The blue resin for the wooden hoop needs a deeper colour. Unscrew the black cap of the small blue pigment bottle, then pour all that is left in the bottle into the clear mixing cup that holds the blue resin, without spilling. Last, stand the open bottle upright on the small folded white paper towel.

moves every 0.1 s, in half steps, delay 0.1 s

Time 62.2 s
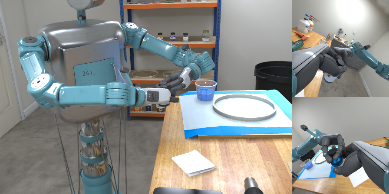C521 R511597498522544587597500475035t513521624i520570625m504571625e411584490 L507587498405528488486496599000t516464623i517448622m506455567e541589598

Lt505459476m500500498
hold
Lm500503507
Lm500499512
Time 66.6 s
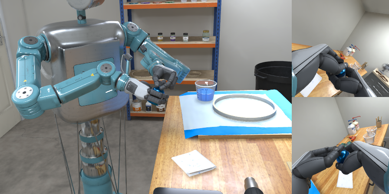C521 R511597499586544526526507404006t514537621i522560623m504556621e397592488 L508587495464528411407502537000t527460622i517446623m506455569e534606604

Rt502468502i498528501m500522503
Rt501483501i499513501m500515501
Rt500495500i499502500
Rt499503500m500503500
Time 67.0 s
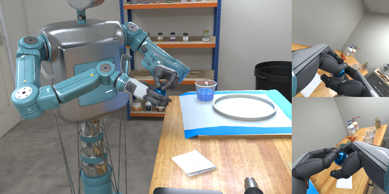C521 R511597498586544526525506403064t516506624i521588625m504581625e396592488 L509587495465529411407502537000t526460622i517446623m506455569e534606604

Ri500497500
hold
hold
R491498500500496500500t500497500i500503500m500504500
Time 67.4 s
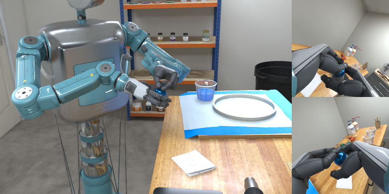C521 R511597498586544525525506403060t515509624i521585625m504584625e396592488 L509587495465529411407502537000t526460622i517446623m506455569e534606604

R483494497499492503500t500495500i500505500m500506500 L500500500504506498500
R473490492498484505500 L500500500509516496500
R470488491497474508500 L501500502514526492500
R468486488497470508500 L502500504516530491500
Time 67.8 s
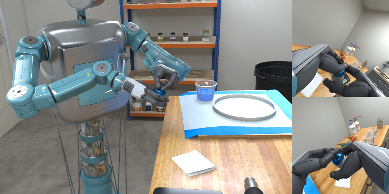C521 R508596498584546530531506405068t515505624i521588625m504589625e392590486 L509588495461532414409502542000t526460622i517446623m506455569e536604605

R469482483496468506500 L503498503516530491500e536444517
R474484481496468506500 L503498503516532491500
R483484481495468504500 L503500503515532489500
R495488485497468503500 L501500502515532489500
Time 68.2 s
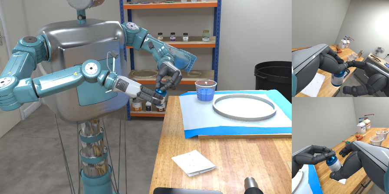C521 R501593495572551547552505415070t515504624i521589625m504589625e382581482 L509588496446545429421502561000t526460622i517446623m506455569e543593608

R506492489498470501500 L501500502512532488500
R513498490499472498500 L503500501506532489500
R516502493499472498500 L503500501500532489500
R516504493501474497500 L501500502493534490500
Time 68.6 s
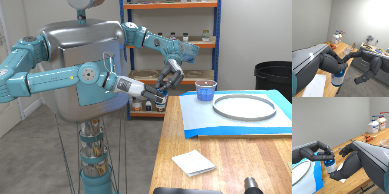C521 R501591493560552561569504428070t515504624i521589625m504589625e382574481 L509589497436555447438503578000t526460622i517446623m506455569e547584609

R516504491502474495500 L503500501490534491500
R514504492502476495500 L503500501489532494500
R514504492504478494500 L500500500489530494500
R513506490507478495500 L500500500489532494500
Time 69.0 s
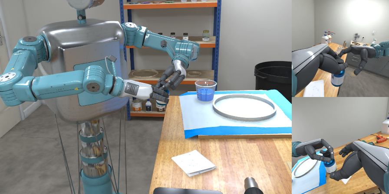C521 R504592491549550571581503442070t515504624i521589625m504589625e389578482 L509589498428556460458511590000t526460622i517446623m506455569e547582609

R515506489507476495500 L500500500489534494500
R515506489506476493500 L501500502487534495500
R513506490506478493500 L501500502487532495500
R513506490508478494500 L500500500487532495500
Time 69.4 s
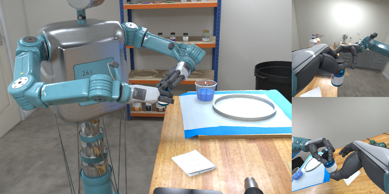C521 R506593489538544581590502457070t515504624i521589625m504590625e399583485 L509589498422556473481521596000t526460622i517446623m506455569e545586605

R513506490509478496500 L500500500485532496500
R510504493507484497500 L500500500490524498500
R505502498503492497500 L500500500495514498500
hold
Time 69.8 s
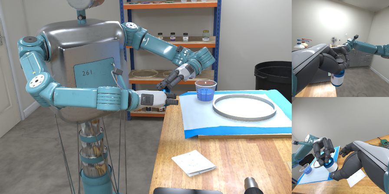C521 R508593488528538588595501470070t515504624i521589625m504590625e412582490 L509589499419556484501530596000t526460622i517446623m506455569e541589597

R499500498500498500500
hold
hold
hold
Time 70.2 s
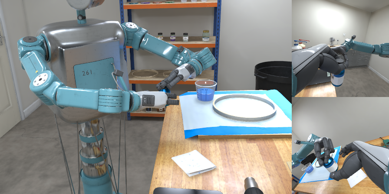C521 R509593488525537589596500473070t515504624i521589625m504590625e414582491 L509589499419556486505531595000t526460622i517446623m506455569e540589596

hold
hold
hold
Rt500498501i499503501m500493499
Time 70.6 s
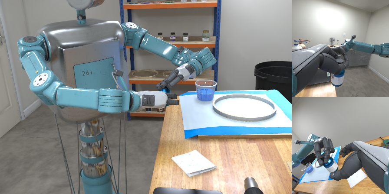C521 R509593488525537589596500473070t515504624i521589625m504590625e414582491 L509589499419556486505531595000t526460622i517446623m506455569e540589596

Rt500493501i497509501m500478490
Rt501487500i496513500m501459469
Rt500486499i495512498m502462455
Rm502477462
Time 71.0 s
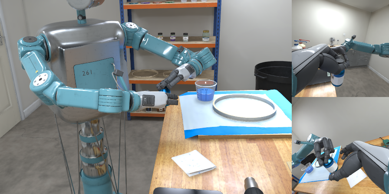C521 R509593488525537589596500473070t515497625i519598626m504566614e414582491 L509589499419556486505531595000t526460622i517446623m506455569e540589596

Rt500496499i498503499
Rm500499492
hold
Rt500494498i506500500m499495492
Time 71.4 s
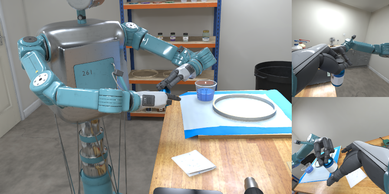C521 R509593488525537589596500473071t515489623i515605624m506544576e414582491 L509589499419556486505531595000t526460622i517446623m506455569e540589596

Rt501505501i506495502m499497490
Rt503516502i505493502m500498490
Rt503518502i502490502m500500494
Rt503518500
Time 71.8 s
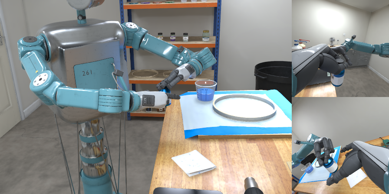C521 R509593488525537589596500473064t516492624i521601625m505541566e414582491 L509589499419556486505531595000t526460622i517446623m506455569e540589596

Ri500493501
Rt501506500i500493500
Ri500494500
Ri500495499
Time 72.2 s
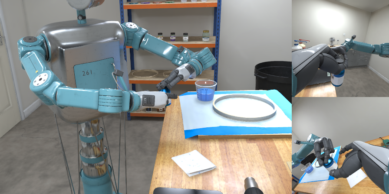C521 R509593488525537589596500473043t519509624i521593627m505540564e414582491 L509589499419556486505531595000t526460622i517446623m506455569e540589596

Ri500495499
Ri500495499
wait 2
R501506508
R504512518
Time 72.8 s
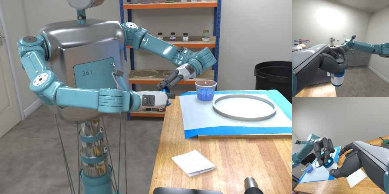C521 R509593488525537589596500473037t519510625i521583625m505540564e414582491 L509589499419556486505531595000t526460622i517446623m506455569e540589596

R506516528501500497500
R509518535
R512514543501500497500e483520501
R512510543
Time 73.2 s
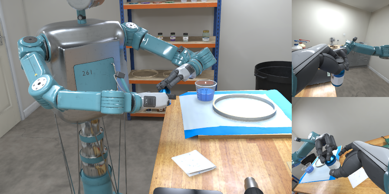C521 R510596493526537589596499473037t519510625i521583625m505540564e412586491 L509589499419556486505531595000t526460622i517446623m506455569e540589596

R507506532
R504504520
R502500510
hold
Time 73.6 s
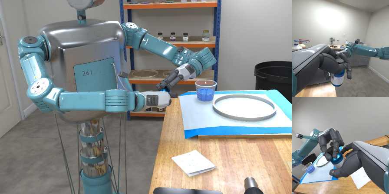C521 R512598500526536589596498473037t519510625i521583625m505540564e410588491 L509589499419556486505531595000t526460622i517446623m506455569e540589596

hold
Rt501505500i500493500
Rt502521500i500484501
Rt503531499i501485501
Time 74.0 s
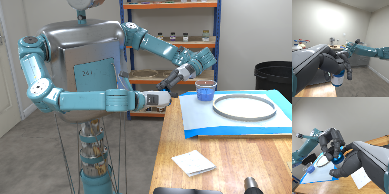C521 R512598501526536589596498473037t519510625i521583625m505540564e410588491 L509589499419556486505531595000t526460622i517446623m506455569e540589596

Rt502527499i500484500
Rt501524497i500482498
Rt501534490i499480497
Rt501541485
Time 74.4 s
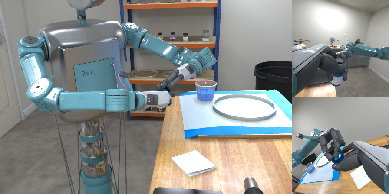C521 R512598501526536589596498473013t520529627i523573628m505540564e410588491 L509589499419556486505531595000t525460622i517446623m506455569e540589596

Rt499541485
Rt499540484m500499500
Rt498540483
hold
